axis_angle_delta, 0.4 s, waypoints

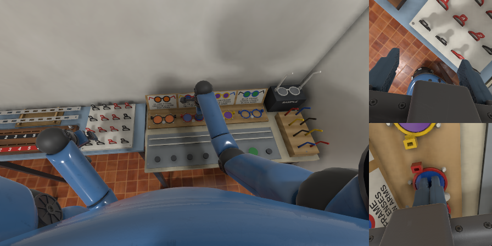R 548 -113 23, 1 0 -100, -100 -1 -1, 5. L 366 399 156, 32 20 -92, 53 -85 0, 94. Base. Camera 89 -4 802, 47 -3 -88, -6 -100 0

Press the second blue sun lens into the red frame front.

right position: -1.5 -0.6 2.5; rotation: -0.05 1.00 0.02 0.6; gripper: 4.5
left position: 0.3 0.0 -0.1; rotation: 0.03 1.00 0.01 0.2
base: 0.0 0.0 0.0
